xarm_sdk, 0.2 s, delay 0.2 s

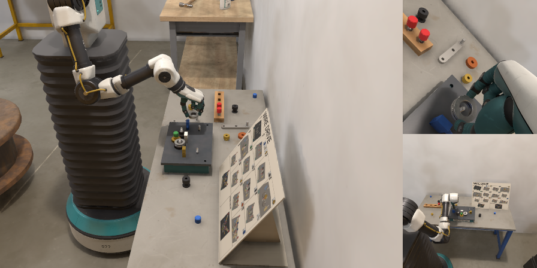R 468 -275 930, 0 1 -100, 97 26 0, 21, tips 15 22 124, 15 71 125, 6 45 63, -10 43 56, -22 42 51. Base. Camera 568 -1526 1696, -5 82 -57, 100 5 0
arm.set_servo_cartesian([468.4, -274.7, 929.6, 179.7, -0.3, 105.2])
arm.set_gripper_position(189)
arm.move_thumb(15.2, 21.7, 124.3)
arm.move_index(15.0, 70.8, 125.4)
arm.move_middle(6.2, 45.3, 62.8)
arm.move_ring(-10.5, 42.5, 55.8)
arm.move_little(-22.1, 42.2, 50.9)
base.move(0.0, 0.0, 0.0)

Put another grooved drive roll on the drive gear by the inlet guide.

arm.set_servo_cartesian([467.8, -274.7, 930.1, 179.8, -0.2, 105.1])
arm.set_gripper_position(54)
arm.move_thumb(16.1, 34.9, 122.1)
arm.move_index(17.0, 58.3, 123.0)
arm.move_middle(6.3, 44.6, 62.7)
arm.move_ring(-10.7, 42.8, 55.4)
arm.move_little(-21.7, 42.1, 50.9)
base.move(-6.8, 5.8, -7.0)
